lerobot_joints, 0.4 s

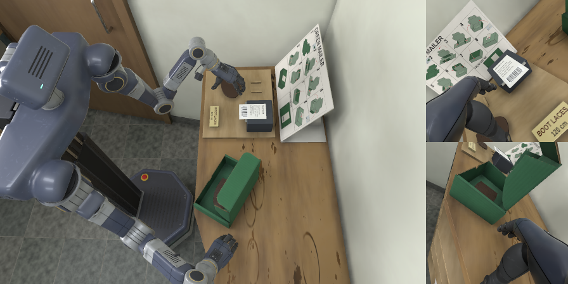R joints 26 35 3 76 40 -108 -79, 501 -292 909, 3 5 -100, 43 90 5, 96, tips 15 -13 123, 21 106 124, 4 107 125, -13 107 121, -28 103 103. L joints 37 31 -6 105 25 -103 -24, 473 355 994, -1 -1 -100, -99 12 1, 96, tips 15 16 121, 21 -105 124, 4 -110 123, -13 -110 120, -28 -105 102. Torso joints 624. Base. Camera 584 -414 2022, -12 44 -89, 99 12 -8
{"right_j1.pos": 25.9, "right_j2.pos": 34.5, "right_j3.pos": 3.4, "right_j4.pos": 76.1, "right_j5.pos": 40.5, "right_j6.pos": -107.6, "right_j7.pos": -79.2, "right_grip.pos": 100, "right_thumb_x.pos": 14.5, "right_thumb_y.pos": -12.6, "right_thumb_z.pos": 122.8, "right_index_x.pos": 21.0, "right_index_y.pos": 105.6, "right_index_z.pos": 124.2, "right_middle_x.pos": 3.8, "right_middle_y.pos": 106.6, "right_middle_z.pos": 125.3, "right_ring_x.pos": -12.7, "right_ring_y.pos": 106.9, "right_ring_z.pos": 121.4, "right_little_x.pos": -27.9, "right_little_y.pos": 102.7, "right_little_z.pos": 103.2, "left_j1.pos": 36.7, "left_j2.pos": 30.5, "left_j3.pos": -6.0, "left_j4.pos": 104.9, "left_j5.pos": 25.5, "left_j6.pos": -103.1, "left_j7.pos": -24.3, "left_grip.pos": 100, "left_thumb_x.pos": 14.9, "left_thumb_y.pos": 16.0, "left_thumb_z.pos": 120.8, "left_index_x.pos": 20.8, "left_index_y.pos": -105.4, "left_index_z.pos": 124.2, "left_middle_x.pos": 3.7, "left_middle_y.pos": -110.3, "left_middle_z.pos": 123.3, "left_ring_x.pos": -12.7, "left_ring_y.pos": -110.5, "left_ring_z.pos": 119.5, "left_little_x.pos": -27.6, "left_little_y.pos": -104.7, "left_little_z.pos": 101.9, "t1.pos": 624.4, "forward.pos": 0.0, "left.pos": 0.0, "turn_left.pos": 0.0}

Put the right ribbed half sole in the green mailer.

{"right_j1.pos": 25.9, "right_j2.pos": 34.5, "right_j3.pos": 3.4, "right_j4.pos": 76.1, "right_j5.pos": 40.5, "right_j6.pos": -107.6, "right_j7.pos": -79.2, "right_grip.pos": 100, "right_thumb_x.pos": 14.6, "right_thumb_y.pos": -12.7, "right_thumb_z.pos": 123.1, "right_index_x.pos": 20.9, "right_index_y.pos": 105.6, "right_index_z.pos": 124.3, "right_middle_x.pos": 3.7, "right_middle_y.pos": 106.8, "right_middle_z.pos": 125.3, "right_ring_x.pos": -12.6, "right_ring_y.pos": 107.3, "right_ring_z.pos": 121.9, "right_little_x.pos": -28.2, "right_little_y.pos": 104.8, "right_little_z.pos": 102.6, "left_j1.pos": 42.8, "left_j2.pos": 34.4, "left_j3.pos": -2.0, "left_j4.pos": 95.2, "left_j5.pos": 22.4, "left_j6.pos": -98.1, "left_j7.pos": -27.1, "left_grip.pos": 100, "left_thumb_x.pos": 14.9, "left_thumb_y.pos": 16.0, "left_thumb_z.pos": 120.7, "left_index_x.pos": 21.0, "left_index_y.pos": -110.0, "left_index_z.pos": 121.8, "left_middle_x.pos": 3.8, "left_middle_y.pos": -110.7, "left_middle_z.pos": 123.1, "left_ring_x.pos": -12.7, "left_ring_y.pos": -110.8, "left_ring_z.pos": 119.3, "left_little_x.pos": -28.2, "left_little_y.pos": -107.6, "left_little_z.pos": 99.7, "t1.pos": 624.4, "forward.pos": 0.0, "left.pos": 0.0, "turn_left.pos": 0.0}
